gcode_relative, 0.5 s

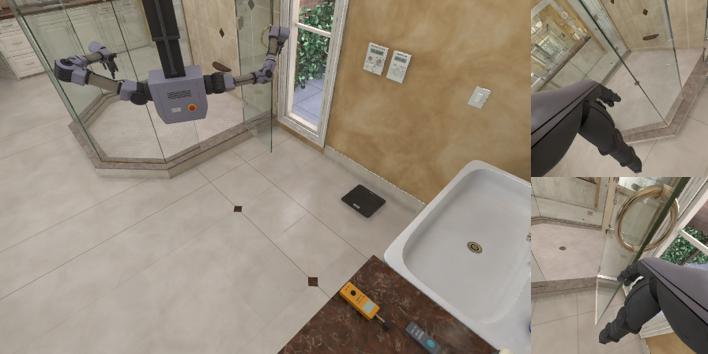R 448 -684 1186, 1 27 -96, 98 -20 -5, 90, tips 15 -6 124, 25 99 125, 5 99 126, -15 99 122, -39 98 105. L 455 408 1192, 0 0 -100, -100 0 0, 96, tips 15 12 123, 26 -105 124, 5 -106 125, -16 -106 122, -40 -102 103. Base. Camera -1569 -85 2004, 69 -18 -70, -26 -96 -1

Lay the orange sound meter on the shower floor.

T1 G91 G1 X16.5 Y52.5 Z-86.6 A-6.8 B0.1 C30.1 S90.5
